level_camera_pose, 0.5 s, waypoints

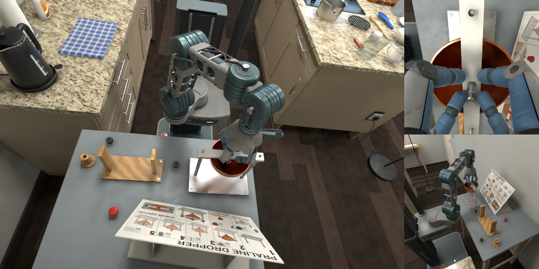R 189 611 305, 0 100 0, -71 0 -70, 31, tips 0 -25 154, 25 0 155, 0 25 155, -25 0 155. Base. Camera 846, 12 85 51, 99 -14 0
R547653326500600500429500430031t500500500i500500500m500500500r500500500 B500500500

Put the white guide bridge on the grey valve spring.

R547653326500600500428500430058t500485503i515500502m500515502r485500502
